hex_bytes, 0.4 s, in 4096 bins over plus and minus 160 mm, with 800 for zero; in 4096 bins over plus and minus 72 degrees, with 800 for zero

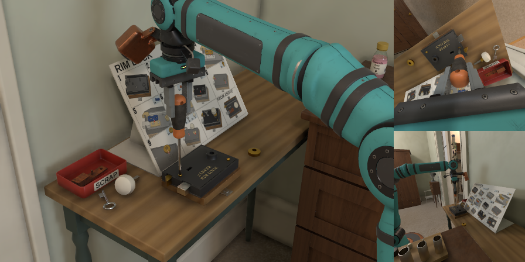R -36 502 969, 0 100 -1, -81 0 -59, 31. Base. Camera 725, 0 50 87, 100 -1 0

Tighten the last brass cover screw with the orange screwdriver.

82A7D28017FC7FCD2EFF0800800800
